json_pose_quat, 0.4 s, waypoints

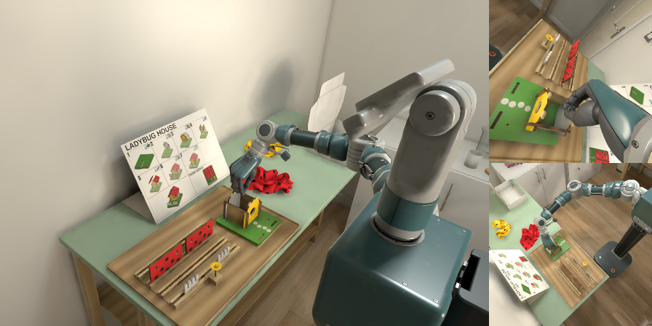R 588 -339 137, 9 -6 -99, 18 98 -4, 0, tips 15 43 124, 23 53 125, 6 52 125, -10 40 62, -22 40 56. Base. Camera -3 489 903, 49 -68 -54, -78 -62 7
{"arm": {"position": [0.588, -0.339, 0.137], "rotation": [0.046, 0.091, 0.995, -0.025], "gripper": 0.000, "thumb": [0.015, 0.043, 0.124], "index": [0.023, 0.053, 0.125], "middle": [0.006, 0.052, 0.125], "ring": [-0.010, 0.040, 0.062], "little": [-0.022, 0.040, 0.056]}, "base": [0.000, 0.000, 0.000]}

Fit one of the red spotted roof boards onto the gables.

{"arm": {"position": [0.592, -0.292, 0.144], "rotation": [0.066, 0.243, 0.967, -0.045], "gripper": 0.010, "thumb": [0.015, 0.034, 0.124], "index": [0.024, 0.059, 0.126], "middle": [0.006, 0.059, 0.126], "ring": [-0.010, 0.040, 0.065], "little": [-0.022, 0.040, 0.058]}}
